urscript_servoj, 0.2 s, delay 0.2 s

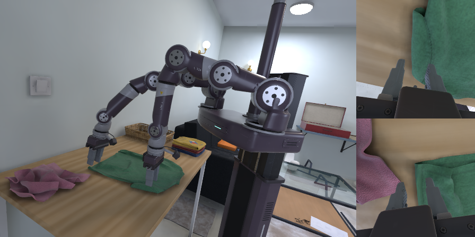R joints 0 79 13 48 0 31 34, 612 -191 56, 16 0 -99, -56 -83 -9, 34. L joints -34 75 -10 112 1 3 -1, 363 -15 56, 0 0 -100, -56 -83 0, 37. Torso joints 827. Base. Camera 495 627 463, -30 -93 -19, -95 28 14
servoj([0.0036, 1.3761, 0.2201, 0.8435, 0.0002, 0.5439, 0.5932]) # right
rq_move(161) # right
servoj([-0.5945, 1.3043, -0.1762, 1.9542, 0.0095, 0.0555, -0.0135]) # left
rq_move(154) # left
set_torso([0.827])
set_base([0.000, 0.000, 0.0000])

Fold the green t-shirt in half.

servoj([0.0150, 1.5322, 0.1584, 0.7136, -0.0002, 0.6098, 0.5791]) # right
servoj([-0.6103, 1.3965, -0.1587, 1.8698, 0.0112, 0.0309, 0.0007]) # left
